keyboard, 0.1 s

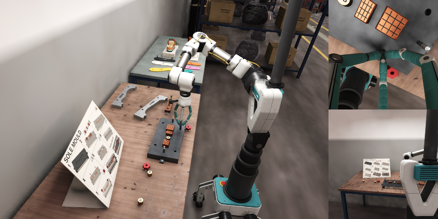R 156 826 1117, 0 100 1, 19 -1 98, 9, tips 0 -11 199, 9 4 199, -10 6 199. Base. Camera 900, 4 55 84, 100 -7 0

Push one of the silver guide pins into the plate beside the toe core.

> r5 z3 thumb 0 -1 0 index 2 1 0 middle -1 1 0
